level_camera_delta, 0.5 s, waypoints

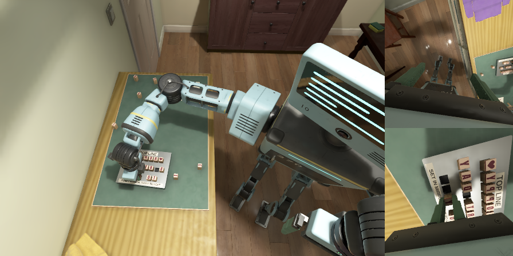R -237 896 330, 0 100 -1, 12 1 99, 17. L 252 503 35, 0 100 0, -84 0 53, 110. Base. Camera 949, 0 84 54, 100 0 0

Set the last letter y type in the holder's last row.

R500501500500500500514 L499500500 B500500500
